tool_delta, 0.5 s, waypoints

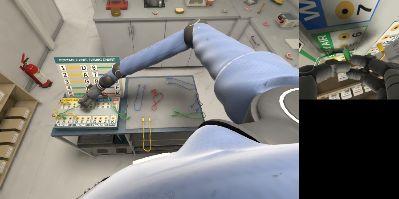R -442 801 474, -78 58 -24, 5 -31 -95, 0, tips 0 -9 159, 15 12 161, -15 5 160. Base. Head -25 58. Camera 900, 0 85 52, 100 0 0

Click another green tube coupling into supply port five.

R507496495500501500500t500504497i500496498m500496498 B500500500 E501500
